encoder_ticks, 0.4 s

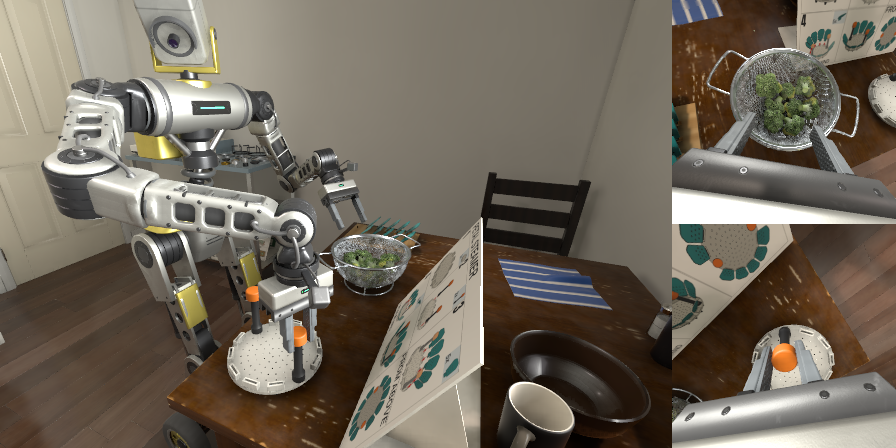R joints 69 34 -81 67 75 -80 52, 539 -240 112, 0 -1 -100, -34 -94 1, 30. L joints 0 30 -14 129 25 -78 8, 422 184 161, 60 -23 -77, -38 -92 -2, 76. Torso joints 463. Base. Camera 796 -573 484, -46 81 -37, 87 49 1
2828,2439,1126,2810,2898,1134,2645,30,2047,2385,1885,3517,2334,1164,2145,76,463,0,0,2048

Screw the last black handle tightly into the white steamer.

2797,2511,1161,2873,2886,1118,2949,0,1832,2439,2108,3498,2361,1324,2166,76,463,0,0,2048
